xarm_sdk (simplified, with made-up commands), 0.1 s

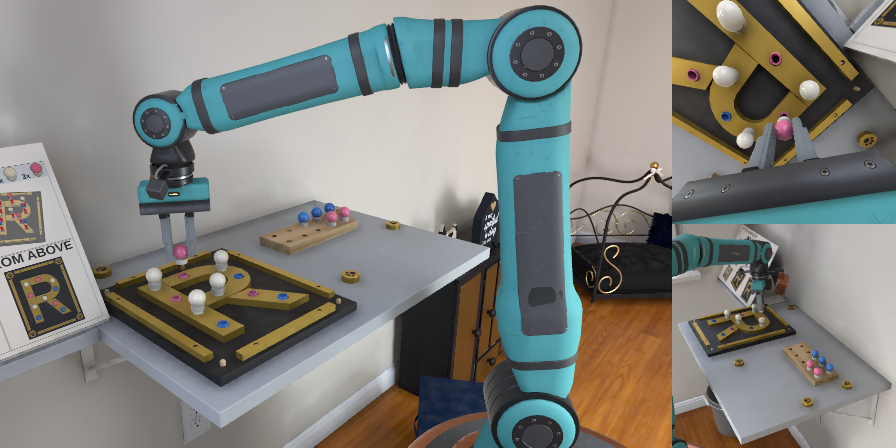R 618 255 80, 0 0 -100, 71 71 0, 24. Camera -68 849 437, 50 -80 -33, -85 -53 1
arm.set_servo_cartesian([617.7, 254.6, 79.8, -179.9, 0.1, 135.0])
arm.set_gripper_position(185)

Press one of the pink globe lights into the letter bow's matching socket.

arm.set_servo_cartesian([618.4, 253.1, 79.0, -180.0, 0.2, 135.0])
arm.set_gripper_position(0)
